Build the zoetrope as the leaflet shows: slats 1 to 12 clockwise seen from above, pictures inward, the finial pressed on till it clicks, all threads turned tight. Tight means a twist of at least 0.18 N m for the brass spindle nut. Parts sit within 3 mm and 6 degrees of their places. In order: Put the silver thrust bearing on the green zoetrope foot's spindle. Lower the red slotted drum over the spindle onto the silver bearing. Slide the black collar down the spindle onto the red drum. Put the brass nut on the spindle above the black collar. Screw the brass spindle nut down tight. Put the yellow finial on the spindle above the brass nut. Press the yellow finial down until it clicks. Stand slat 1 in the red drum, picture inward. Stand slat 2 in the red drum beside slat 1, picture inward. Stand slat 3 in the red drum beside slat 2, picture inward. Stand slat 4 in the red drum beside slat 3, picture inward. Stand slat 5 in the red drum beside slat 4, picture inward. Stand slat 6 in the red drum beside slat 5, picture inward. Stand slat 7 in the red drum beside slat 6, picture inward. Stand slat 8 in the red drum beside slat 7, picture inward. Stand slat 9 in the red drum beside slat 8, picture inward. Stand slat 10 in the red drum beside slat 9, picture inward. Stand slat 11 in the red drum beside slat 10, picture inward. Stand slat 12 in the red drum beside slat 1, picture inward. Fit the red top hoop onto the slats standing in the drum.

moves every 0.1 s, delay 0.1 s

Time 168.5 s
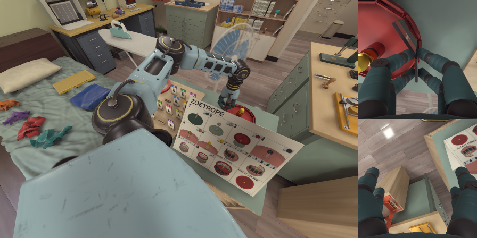C553 R606566233500600500448500585112t519434631i519566631m481566631r481434631e593524159 L565625365504600500407503537000t518506631i519491631m481492631r481507631e491549351 E559554

Lt500505500i500495500m500495500r500505500
Lt500511500i500491500m500490500r500510500
Lt500509500i500494500m500493500r500508500
Lt500505500i500497500m500497500r500505500
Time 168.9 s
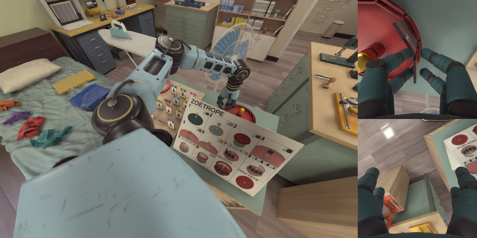C553 R606566233500600500448500585112t519434631i519566631m481566631r481434631e593524159 L565625364503600500406503534014t518515631i519484631m481484631r481514631e491548351 E559554

hold
hold
hold
hold
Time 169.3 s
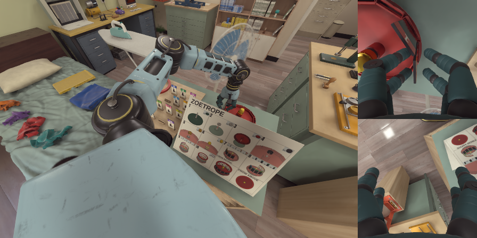C553 R606566233500600500448500585112t519434631i519566631m481566631r481434631e593524159 L565625364503600500406503534018t518517631i519483631m481483631r481517631e491549351 E559554

hold
L499489499
L499477499
L499463500
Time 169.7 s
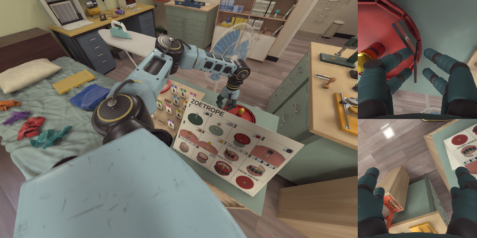C553 R606566233500600500448500585112t519434631i519566631m481566631r481434631e593524159 L565624364503600500406503535018t518517631i519483631m481483631r481517631e490548351 E559554

L498455500500502500500
L494460502500505500500
L490471504500509501500
L485486508500515501500
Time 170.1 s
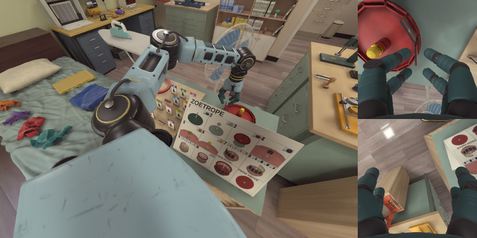C553 R606566233500600500448500585112t519434631i519566631m481566631r481434631e593524159 L564612365504600500407504537018t518517631i519483631m481483631r481517631e488544351 E559554

L481497510500520501500
L477503512500523501500
L475506513500525501500
L474506513500525501500
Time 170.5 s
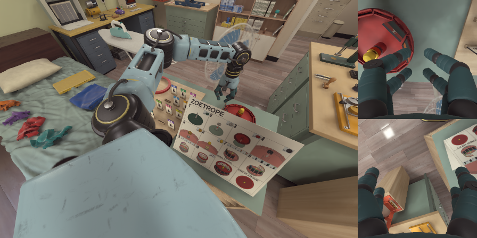C553 R606566233500600500448500585112t519434631i519566631m481566631r481434631e593524159 L559611368503600499417503555018t518517631i519483631m481483631r481517631e484544352 E559554

L474507513500526500500
L474507512500526500500
L474507512501526500500
L473507511501526501500
